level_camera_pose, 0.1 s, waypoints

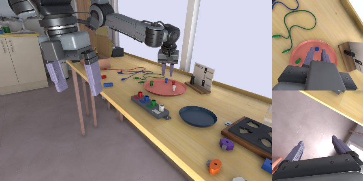R -136 148 350, 11 99 5, 93 -8 -37, 94. L 165 250 791, 10 94 32, 96 0 -28, 27. Base. Camera 312, 1 41 91, 100 -1 0
R466537337511599505593492463094 L541562448510594532596500472027 B500500500

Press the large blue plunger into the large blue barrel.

L542567449509594532596500473027 B500499500
